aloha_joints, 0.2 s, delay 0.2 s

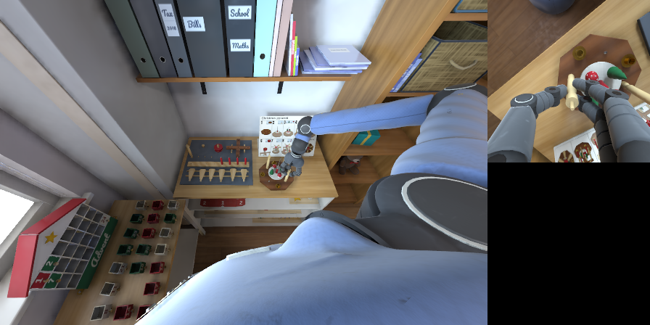R joints 71 73 -106 111 -60 -18 97, 522 -516 124, -1 -1 -100, 88 47 -2, 3, tips 0 -13 176, 15 16 177, -15 9 178. Torso joints 932. Base. Head -23 53. Camera 123 -39 979, 55 -23 -80, -39 -92 0
[1.238, 1.269, -1.856, 1.943, -1.050, -0.308, 1.691, 0.02, 0.000, -0.013, 0.176, 0.015, 0.016, 0.177, -0.015, 0.009, 0.178, 0.932, 0.000, 0.000, 0.000, -0.403, 0.926]

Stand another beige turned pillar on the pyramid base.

[1.199, 1.272, -1.811, 1.946, -1.060, -0.306, 2.468, 0.00, 0.000, -0.005, 0.173, 0.015, 0.006, 0.174, -0.015, 0.006, 0.177, 0.932, 0.000, 0.000, -0.001, -0.401, 0.925]
